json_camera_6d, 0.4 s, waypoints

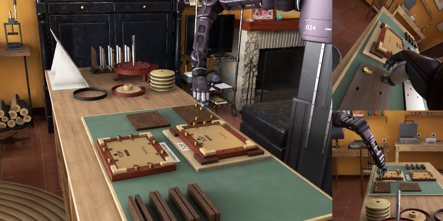R 152 -23 1450, -3 94 34, 8 34 -94, 22, tips 12 22 104, 20 57 105, 5 57 105, -8 34 55, -18 32 50. Base. Camera 568, 2 -94 -35
{"arm": {"position": [0.152, -0.023, 1.450], "rotation": [0.997, -0.001, 0.080, 0.075, 0.338, -0.938], "gripper": 0.022, "thumb": [0.012, 0.022, 0.104], "index": [0.020, 0.057, 0.105], "middle": [0.005, 0.057, 0.105], "ring": [-0.008, 0.034, 0.055], "little": [-0.018, 0.032, 0.050]}, "base": [0.000, 0.000, 0.000]}

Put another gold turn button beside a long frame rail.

{"arm": {"position": [0.155, -0.043, 1.514], "rotation": [0.801, -0.198, 0.565, 0.599, 0.286, -0.748], "gripper": 0.022, "thumb": [0.012, 0.022, 0.104], "index": [0.020, 0.057, 0.105], "middle": [0.005, 0.057, 0.105], "ring": [-0.008, 0.034, 0.055], "little": [-0.018, 0.032, 0.050]}, "base": [0.000, 0.000, 0.000]}
